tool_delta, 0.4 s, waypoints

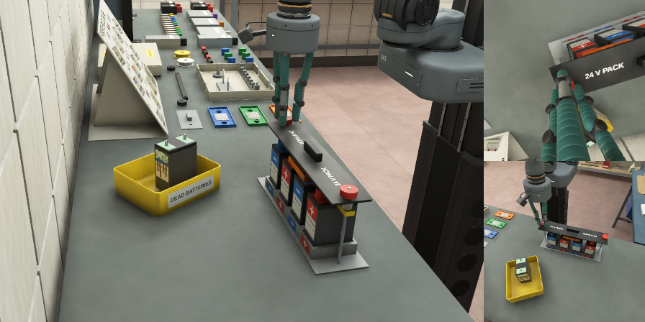R 105 409 1038, 0 100 -1, 65 0 -76, 25. Camera 561, 2 45 90, 100 -4 0

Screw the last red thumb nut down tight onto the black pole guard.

R500501499500501518494
